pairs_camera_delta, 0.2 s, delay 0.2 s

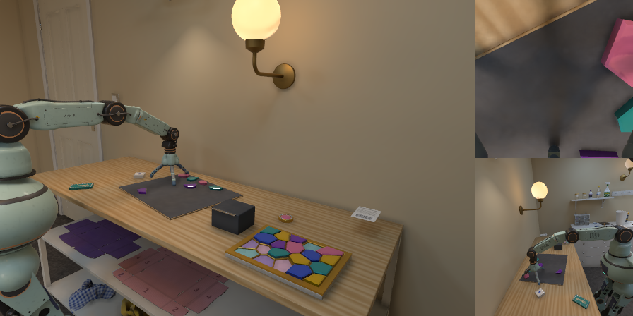R -354 120 1583, -2 97 24, 98 6 -17, 142, tips 0 -112 127, 98 57 127, -97 56 127. Base. Camera 493, 2 -97 -23

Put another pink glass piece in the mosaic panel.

position x=-20 y=+4 z=-24 rotation rx=+0.1 ry=+0.0 rz=+0.0 grip=-1 thumb thumb_x=+0 thumb_y=+0 thumb_z=+0 index index_x=+0 index_y=+0 index_z=+0 middle middle_x=+0 middle_y=+0 middle_z=+0 | base forward=+0 left=+0 turn_left=+0.0
